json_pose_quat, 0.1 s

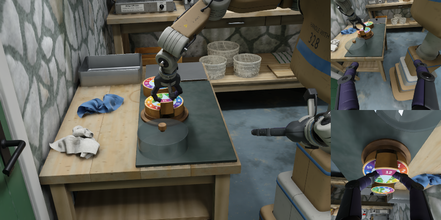R 481 -363 110, -2 -47 -88, 100 -5 1, 28, tips 0 -22 146, 0 22 146. L 290 159 248, -7 -86 -51, -99 11 -4, 126, tips 0 75 146, 0 -74 147. Base. Camera 701 813 707, -16 -87 -47, -98 20 -4
{"right": {"position": [0.481, -0.363, 0.110], "rotation": [0.170, 0.703, 0.668, -0.174], "gripper": 0.028, "thumb": [0.000, -0.022, 0.146], "index": [0.000, 0.022, 0.146]}, "left": {"position": [0.290, 0.159, 0.248], "rotation": [0.355, 0.574, -0.654, 0.342], "gripper": 0.126, "thumb": [0.000, 0.075, 0.146], "index": [0.000, -0.074, 0.147]}, "base": [0.000, 0.000, 0.000]}

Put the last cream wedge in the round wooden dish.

{"right": {"position": [0.481, -0.366, 0.096], "rotation": [0.170, 0.703, 0.668, -0.173], "gripper": 0.013, "thumb": [0.000, -0.014, 0.143], "index": [0.000, 0.008, 0.142]}}
